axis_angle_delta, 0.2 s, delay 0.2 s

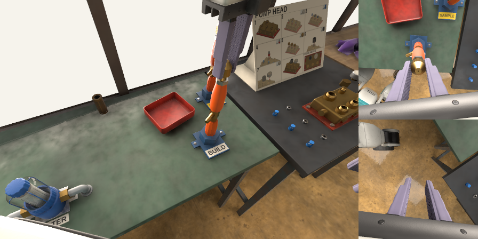R 320 -257 219, 0 0 -100, 99 -14 0, 30. L 493 -12 278, 0 0 -100, 76 -65 0, 28. Base. Head 12 50. Camera 145 16 503, 63 13 -77, 21 -98 0

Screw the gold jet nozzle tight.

right position: 0.0 0.0 0.0
left position: 0.0 0.0 0.0; rotation: 0.00 0.00 -1.00 50.9; gripper: 0.0
base: 0.0 0.0 0.0
